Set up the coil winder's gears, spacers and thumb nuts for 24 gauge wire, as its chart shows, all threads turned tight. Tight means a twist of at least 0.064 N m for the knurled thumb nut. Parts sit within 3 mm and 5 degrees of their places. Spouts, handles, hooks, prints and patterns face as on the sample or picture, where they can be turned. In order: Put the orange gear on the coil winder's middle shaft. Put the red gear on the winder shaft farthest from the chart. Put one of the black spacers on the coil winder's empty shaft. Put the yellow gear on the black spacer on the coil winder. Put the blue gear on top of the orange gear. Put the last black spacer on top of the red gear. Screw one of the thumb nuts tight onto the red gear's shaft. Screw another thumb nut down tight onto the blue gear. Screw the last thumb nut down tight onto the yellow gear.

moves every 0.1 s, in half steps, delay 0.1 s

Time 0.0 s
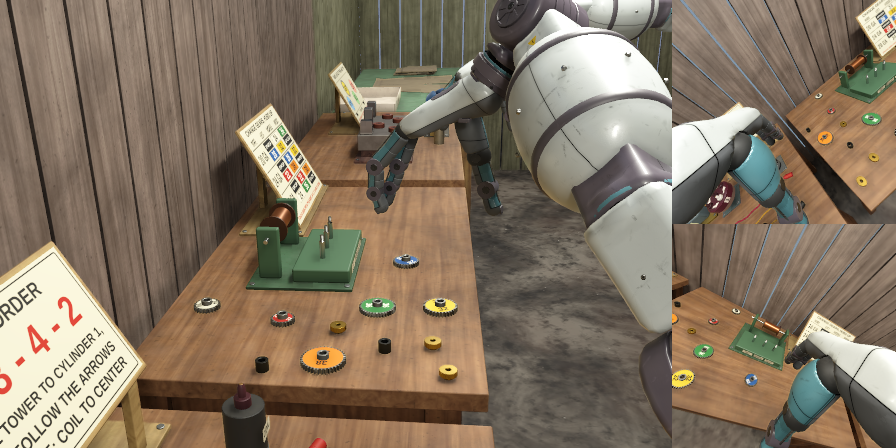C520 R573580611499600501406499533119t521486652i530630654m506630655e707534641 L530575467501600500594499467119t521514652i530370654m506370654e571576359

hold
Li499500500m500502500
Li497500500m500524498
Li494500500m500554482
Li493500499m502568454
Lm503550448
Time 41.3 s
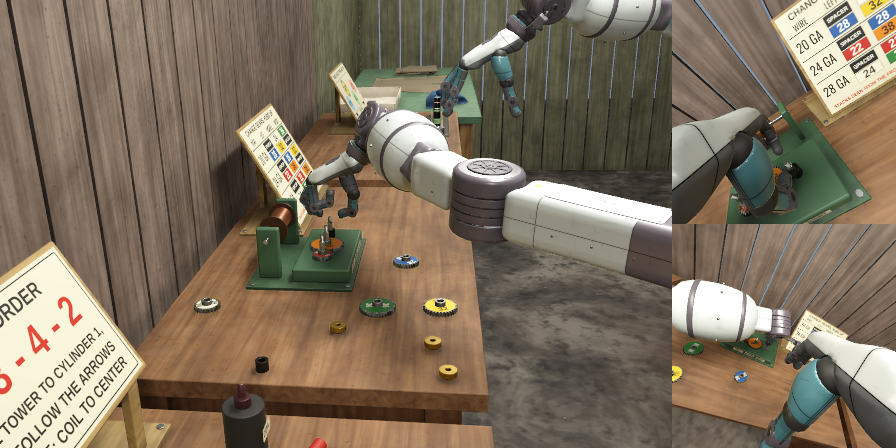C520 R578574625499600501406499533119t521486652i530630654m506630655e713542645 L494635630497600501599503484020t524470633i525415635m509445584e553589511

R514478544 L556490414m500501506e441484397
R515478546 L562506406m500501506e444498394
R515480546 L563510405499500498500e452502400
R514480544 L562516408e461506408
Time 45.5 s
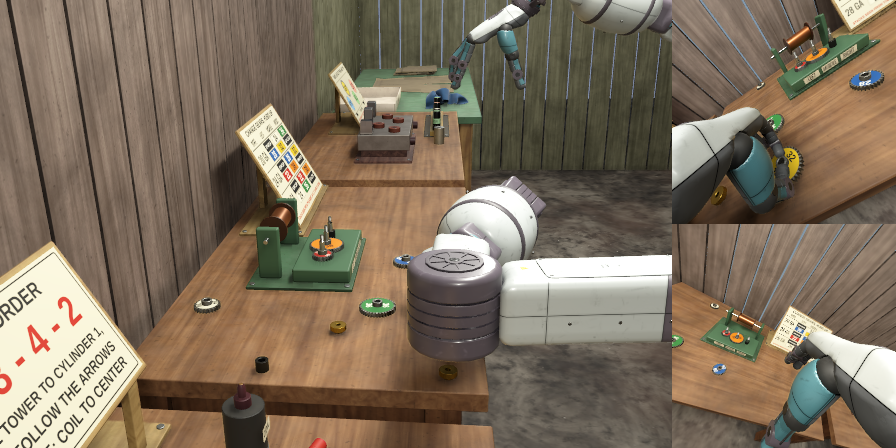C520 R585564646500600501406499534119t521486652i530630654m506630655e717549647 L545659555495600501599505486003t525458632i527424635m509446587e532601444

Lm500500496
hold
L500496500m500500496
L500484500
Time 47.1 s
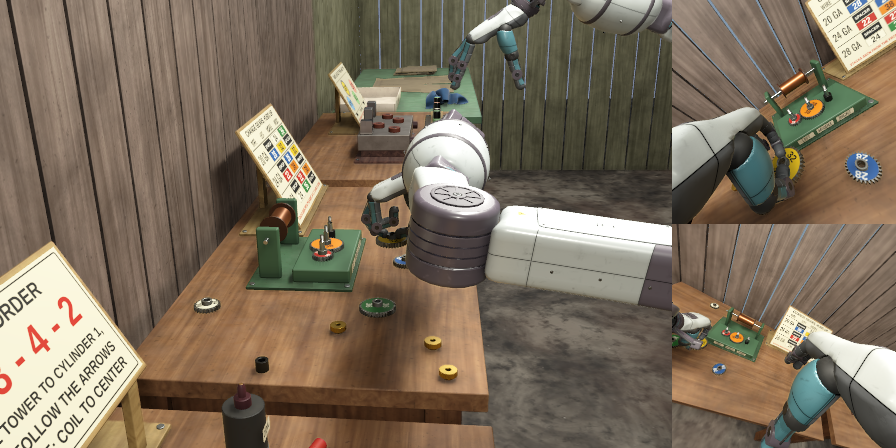C520 R585564646500600501406499534119t521486652i530630654m506630655e717549647 L520633593496600500599504485003t525458633i529424636m509444579e536587472

L441484589
L440486587
L440488587
L439488590e538494589
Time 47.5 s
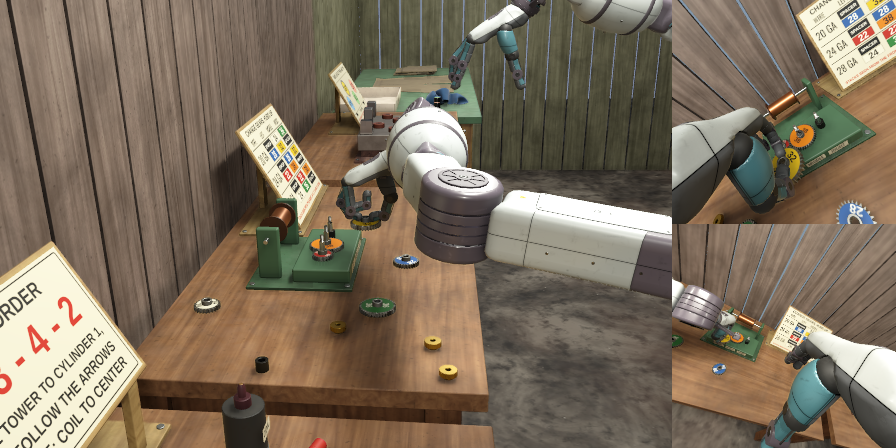C520 R585564646500600501406500534119t521486652i530630654m506630655e717549647 L507631611496600500599504485003t525458633i529424636m509444579e542586489

L439490590
L442492587
L449500576
L457508563
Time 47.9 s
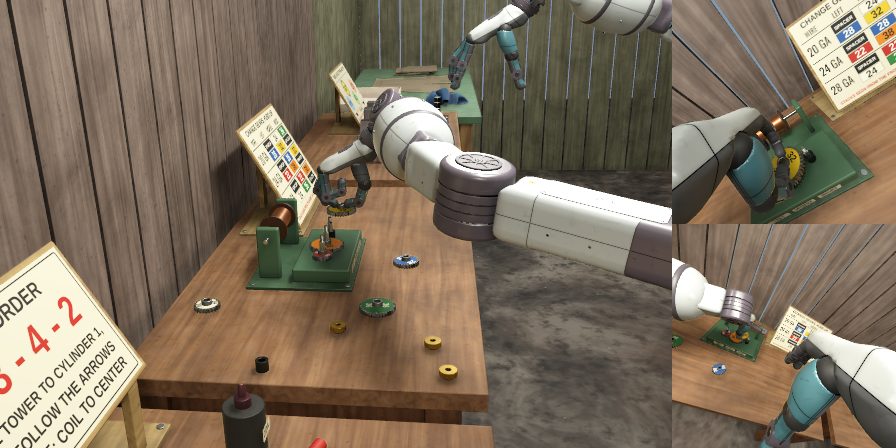C520 R585564646500600501406499534119t521486652i530630654m506630655e717549647 L497630626496600500599503485003t525458633i529424636m509444579e553586510

L471514541501500504500
L484516522
L492510509t503479489
L498504501
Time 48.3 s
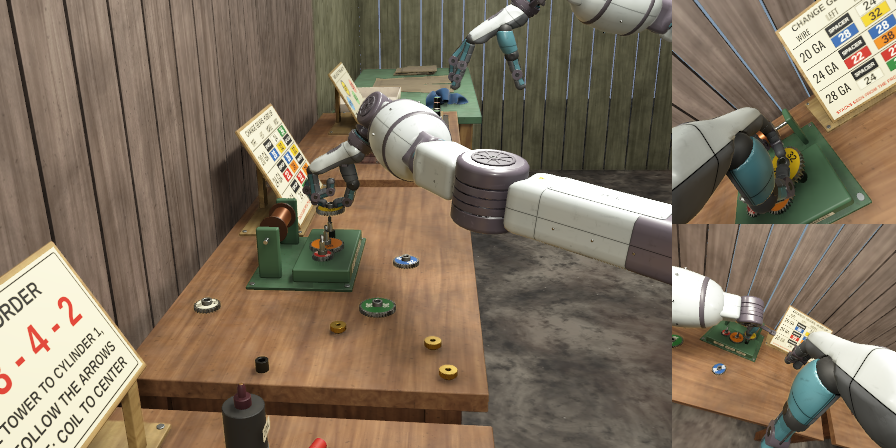C520 R585564646500600501406499534119t521486652i530630654m506630655e717549647 L492633633495600500599505485003t525458633i529424636m509444579e559589519

hold
hold
hold
L502504499500498500500
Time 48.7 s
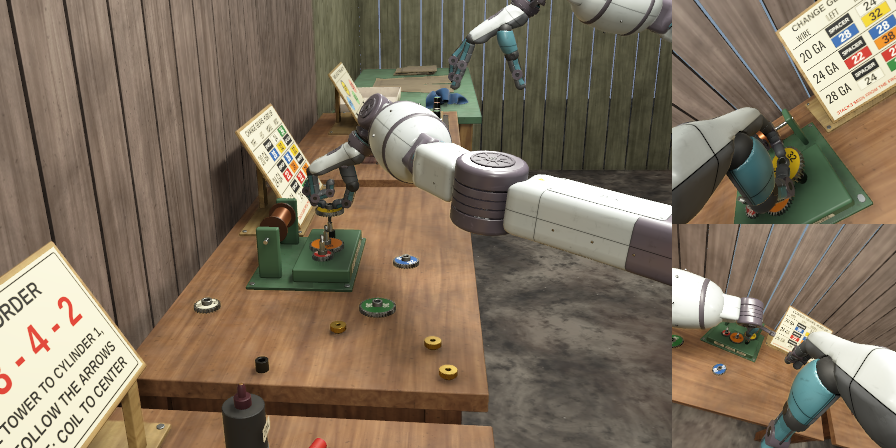C520 R585564646500600501406499534119t521486652i530630654m506630655e717549647 L492633632495600501599505485003t525458633i529424636m509444579e558589518

L502508499500496500500
L502512499
L500512500
L500516500
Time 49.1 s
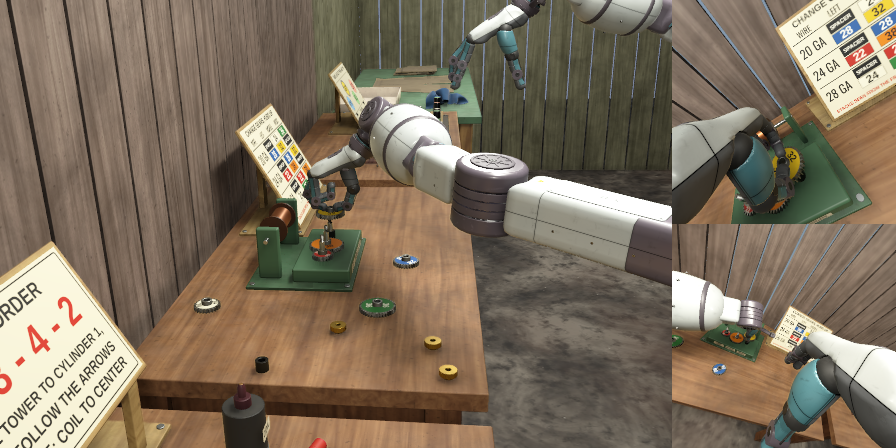C520 R585564646500600501406499534119t521486652i530630654m506630655e717549647 L493635632495600500599505487003t525458633i529424636m509444579e559590518

L500518500
L500522500e497508499
L500524500e497508499
L500522500e498508494
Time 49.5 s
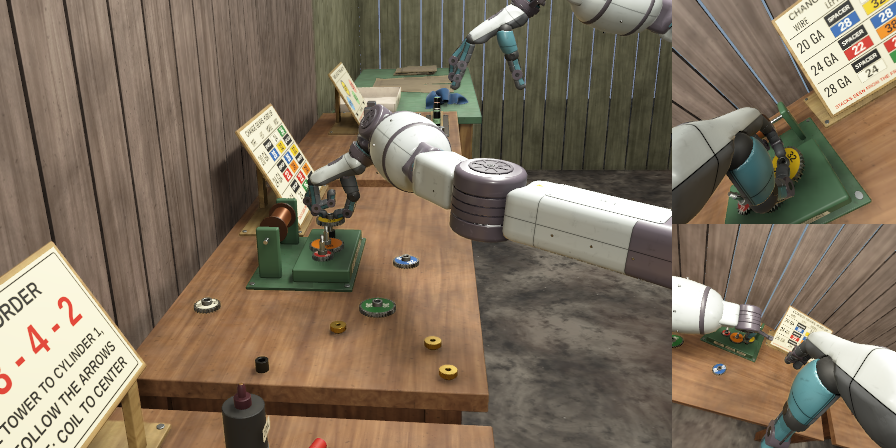C520 R585564646500600501406499534119t521486652i530630654m506630655e717549647 L492641632495600500599505487003t525457633i529424636m509444579e558592518

L503524501e498510494
L503518501
L503512501
hold
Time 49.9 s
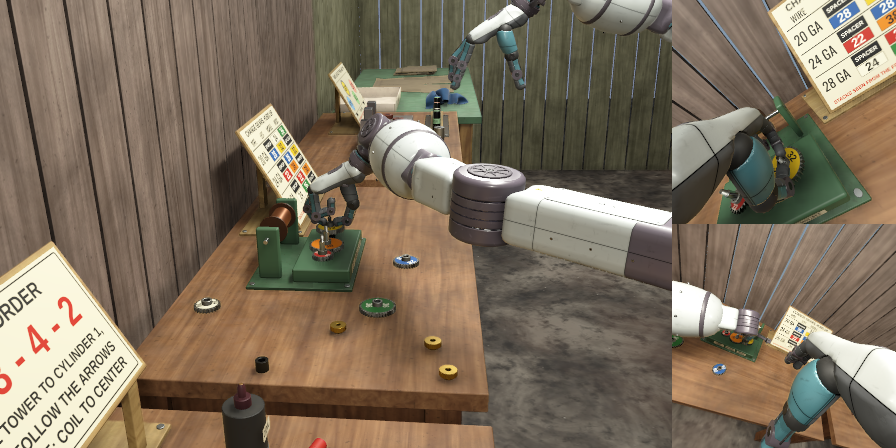C520 R585564646500600501406499534119t521486652i530630654m506630655e717549647 L492644632495600500599505487003t525457633i529424636m509444579e558594518

L502502499
hold
hold
hold
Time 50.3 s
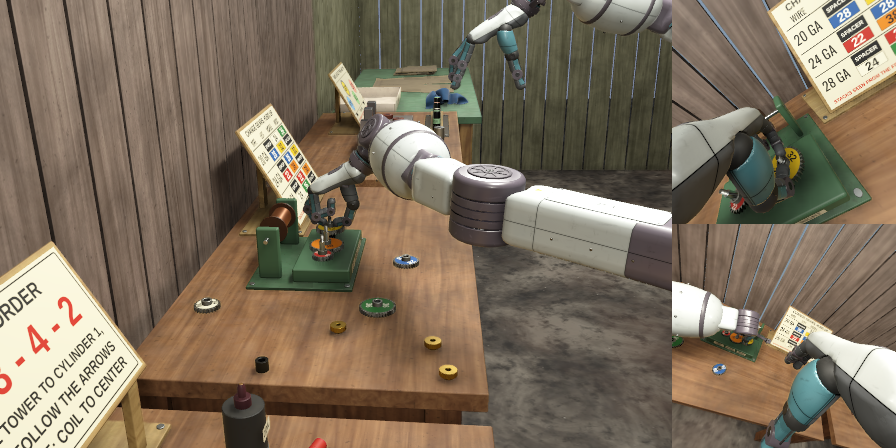C520 R585564646500600501406499534119t521486652i530630654m506630655e717549647 L492644632495600501599505487003t525457633i529424636m509444579e558594518

hold
hold
Lt504480488i502521487
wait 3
L503502501
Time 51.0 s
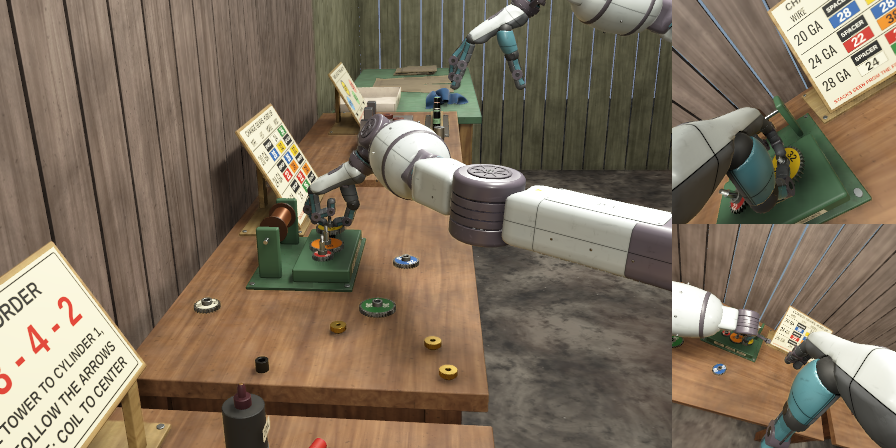C520 R585564646500600501406499534119t521486652i530630654m506630655e717549647 L492644632495600500599505487003t526457633i529424636m509444579e558594518

hold
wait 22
Lt503486493i501515492
Lt501497499i500504499
L503500501t500501500i500499500
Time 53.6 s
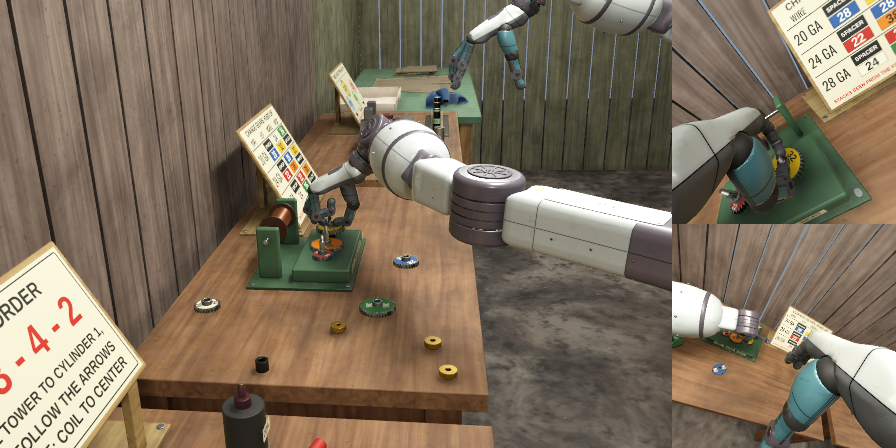C520 R585564646500600501406499534119t521486652i530630654m506630655e717549647 L492644632495600501599505487003t526457633i529424636m509444579e558594518

hold
L502498499t500501500
L502494499t500501500i500500499
L500482500t500504500i500497500
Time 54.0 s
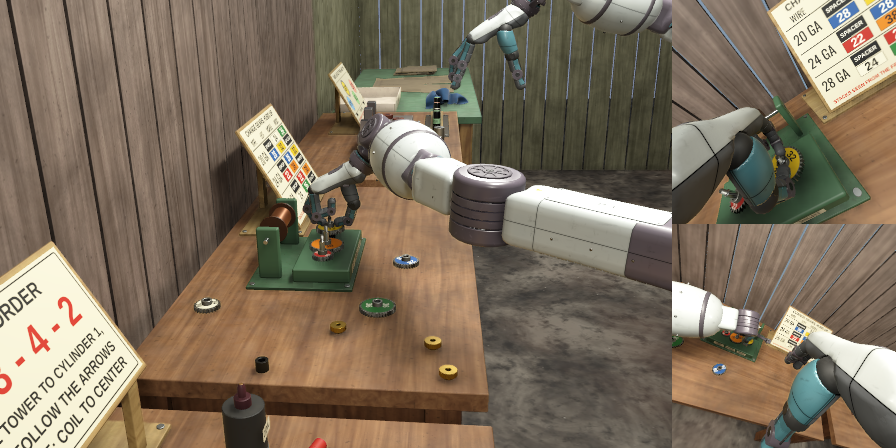C520 R585564646500600501406499534119t521486652i530630654m506630655e717549647 L493643632495600500599505487006t526459633i529422636m509444579e558594518

L503472501t499508500i498493499m500501505
L508458497t499509500i498493499m500500507
L516450492500502500500i498496499m500500507
L541462478i498499500m500500507e473474456
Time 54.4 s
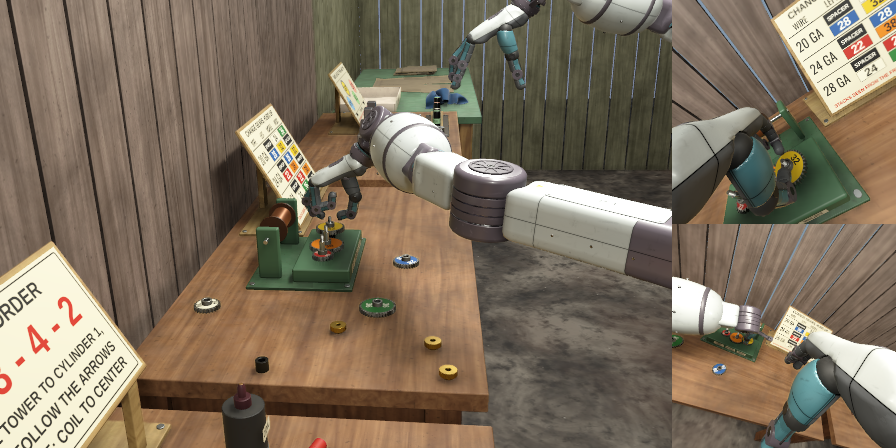C520 R585564646500600501406499534119t521486652i530630654m506630655e717549647 L494635632495600501599505486017t525467633i527415635m509445585e557590517

L569486467500504500500m500501506e459480440
L585508457499504498500m500501506
L591520455499506498500
L591532457499506498500e467510446
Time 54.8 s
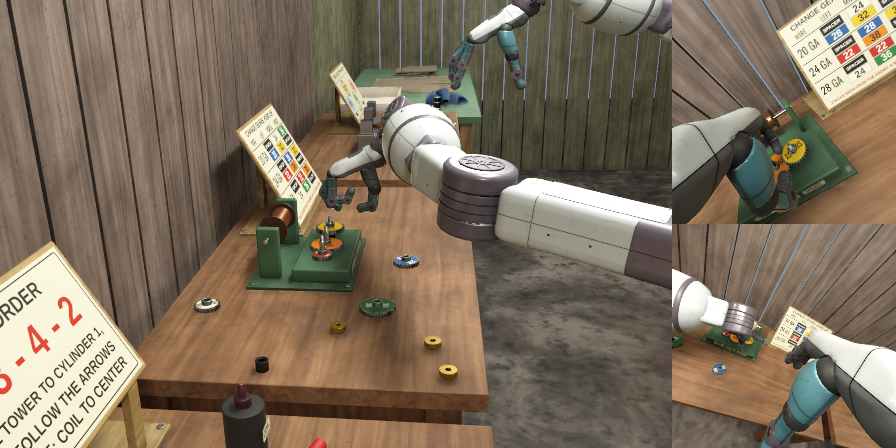C520 R585564646500600501406499534119t521486652i530630654m506630655e717550647 L508634625494600501598506484018t525468633i525415635m509446592e548588503

L591540457e474512454
L587548458499504496500e479516461
L580554463497506497500
L560558472
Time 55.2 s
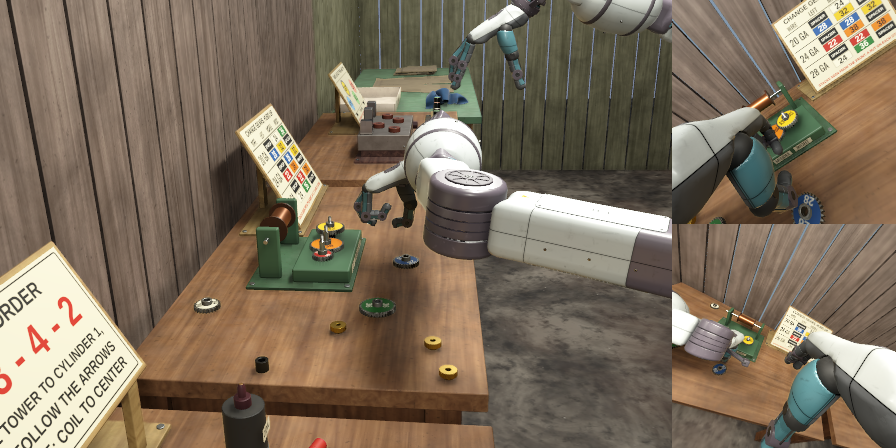C520 R585564646500600501406499534119t521486652i530630654m506630655e717549647 L527643616494600502598506480018t525468633i525415635m509446593e543591494

L542560482499502498500
L522550491499502498500
L509534495
L502516499
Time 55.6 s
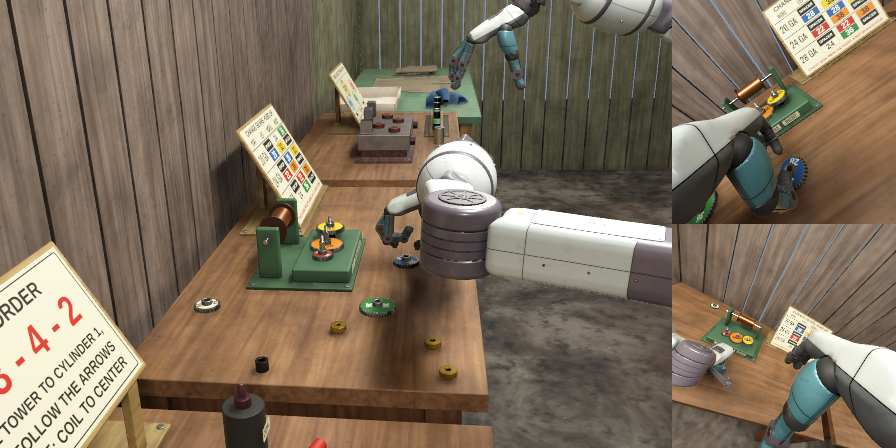C520 R585564646500600501406499534119t521486652i530630654m506630655e717549647 L535654613495600501597506478018t525468633i525415635m509446593e542597493

L500506500
hold
hold
hold
L498510501t499497500i500504500
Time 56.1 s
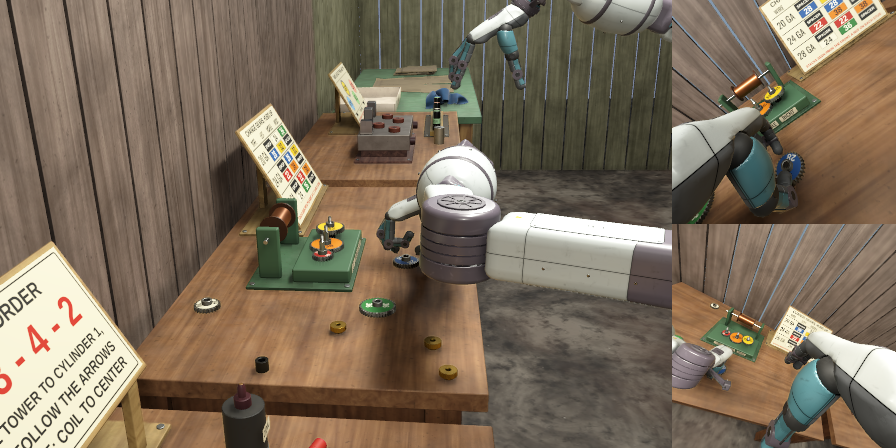C520 R585564646500600501406499534119t521486652i530630654m506630655e717549647 L535655613495600501597505478018t525468633i525415635m509446593e542598493

L497518503t500495500i501505500e501504502
L499522503i501505500e501504502
L498518501t500497500i501505500
L500512500i501505500
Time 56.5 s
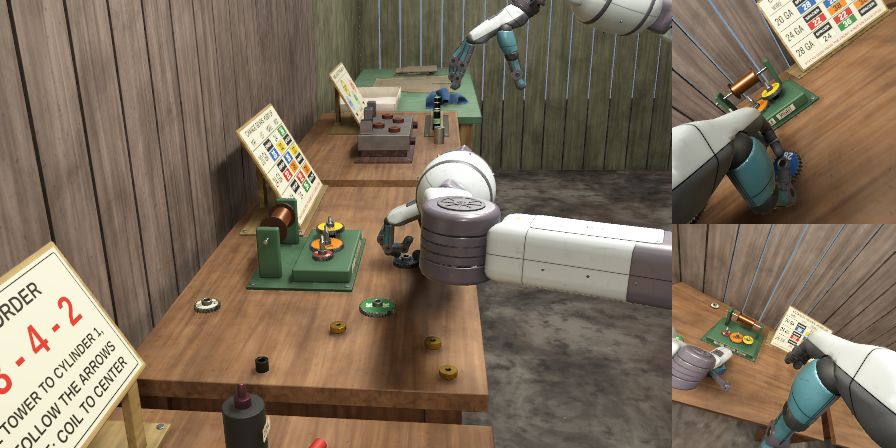C520 R585564646500600501406499534119t521486652i530630654m506630655e717549647 L534659613495600501597505478010t525464633i526421635m509446593e542599493

Li500505500
L500504500t500498501i499500500
Lt500497501
Li500498500
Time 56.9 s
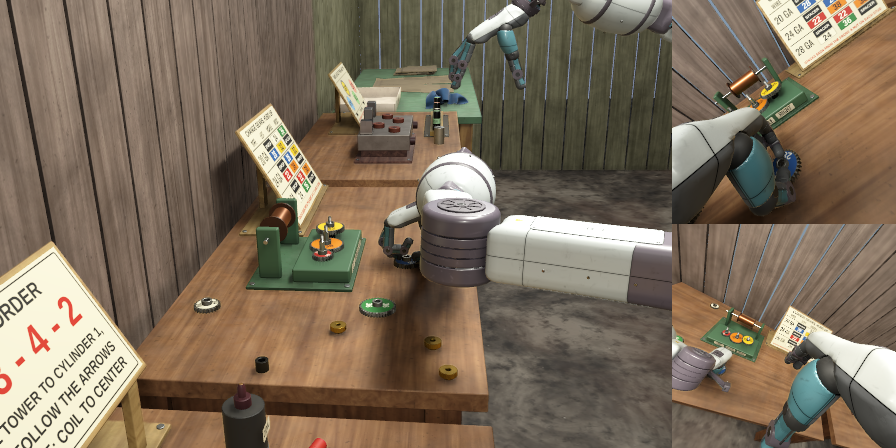C520 R585564646500600501406499534119t521486652i530630654m506630655e717549647 L535659613495600501597505478007t524461633i526422635m509446593e542599493

Lt500496500
hold
Lt500496500
Lt500498499i500505498m500500499
